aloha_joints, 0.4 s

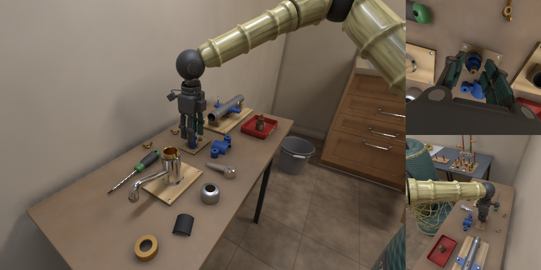R joints 133 35 45 105 -60 -67 50, 727 -173 848, 1 -1 -100, 1 -100 1, 44. Torso joints 417. Camera 351 297 1199, 49 -70 -52, -82 -58 0
[2.319, 0.607, 0.782, 1.836, -1.044, -1.174, 0.871, 0.39, 0.417]

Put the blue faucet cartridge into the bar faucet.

[2.318, 0.606, 0.780, 1.837, -1.046, -1.170, 0.871, 0.39, 0.417]
